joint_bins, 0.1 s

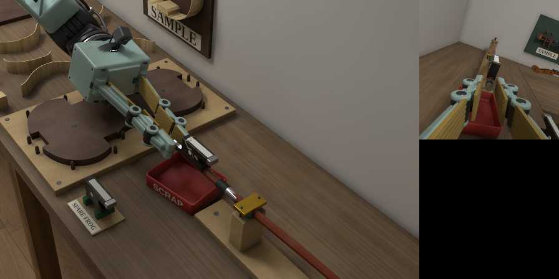R joints -10 75 71 -76 87 -45, 955 -168 76, 0 -99 -17, -98 -3 20, 24. Torso joints 161. Camera 548 -731 657, 51 58 -64, 78 -62 5

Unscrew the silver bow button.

128 127 128 129 127 158 35 128
